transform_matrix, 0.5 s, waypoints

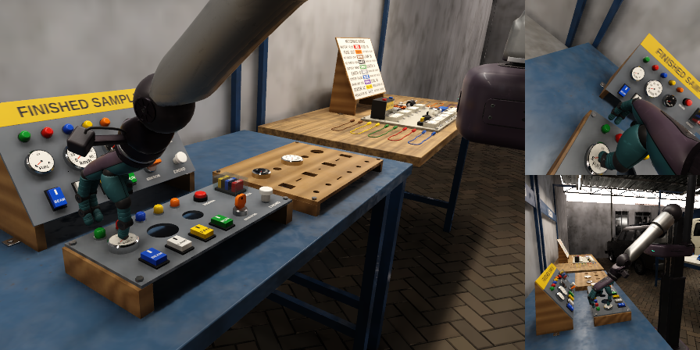R 580 343 44, 5 1 -100, 100 0 5, 58, tips 14 10 124, 24 82 125, 6 82 125, -10 40 66, -21 39 60. Base. Camera 58 682 335, 53 -78 -33, -82 -57 4
matrix: 0.002 0.999 0.051 0.580 1.000 -0.003 0.008 0.343 0.008 0.051 -0.999 0.044; gripper: 0.058; thumb: 0.014 0.010 0.124; index: 0.024 0.082 0.125; middle: 0.006 0.082 0.125; ring: -0.010 0.040 0.066; little: -0.021 0.039 0.060
base: 0.000 0.000 0.000

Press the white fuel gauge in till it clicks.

matrix: 0.004 0.998 0.069 0.580 1.000 -0.004 0.000 0.323 0.000 0.069 -0.998 0.064; gripper: 0.071; thumb: 0.016 0.003 0.125; index: 0.024 0.089 0.125; middle: 0.006 0.089 0.125
